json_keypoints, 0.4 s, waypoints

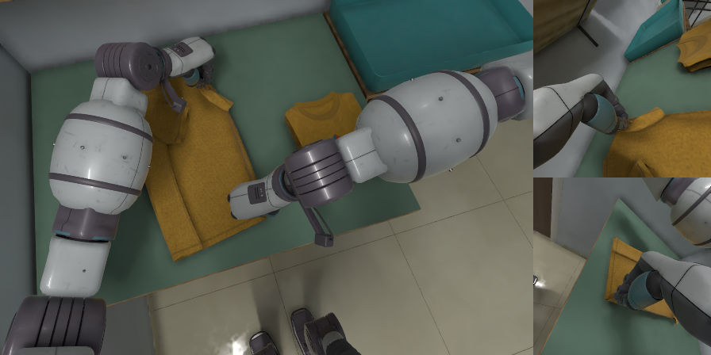R 392 -40 65, 14 -21 -97, 35 93 -15, 0, tips 17 51 153, 31 55 152, 5 61 154. L 748 -42 89, 22 -12 -97, -47 86 -21, 0, tips 21 -48 154, 27 -65 155, 6 -59 154. Base. Camera 212 43 721, 34 -17 -93, -42 -91 2
{"right": {"points": [375.1, -14.9, 181.3, 388.2, -48.9, 66.5, 395.2, -30.4, 63.6], "thumb": [17.4, 51.3, 153.1], "index": [31.3, 55.2, 152.4], "middle": [5.4, 60.9, 154.4]}, "left": {"points": [721.3, -27.7, 204.7, 743.5, -33.2, 86.5, 752.9, -50.3, 90.8], "thumb": [20.7, -47.9, 153.9], "index": [27.3, -64.9, 155.4], "middle": [6.2, -59.1, 154.0]}, "base": [0.0, 0.0, 0.000]}

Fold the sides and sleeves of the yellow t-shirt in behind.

{"right": {"points": [368.7, 11.6, 176.8, 386.7, -32.1, 66.1, 392.7, -13.6, 61.5], "thumb": [24.0, 78.1, 142.5], "index": [28.2, 43.4, 146.8], "middle": [6.6, 52.0, 149.5]}, "left": {"points": [721.1, 14.1, 200.5, 742.6, 3.0, 82.5, 752.1, -13.9, 87.6], "thumb": [24.1, -77.3, 142.0], "index": [28.7, -43.5, 146.8], "middle": [6.8, -51.5, 149.1]}, "base": [0.1, 0.1, 0.000]}
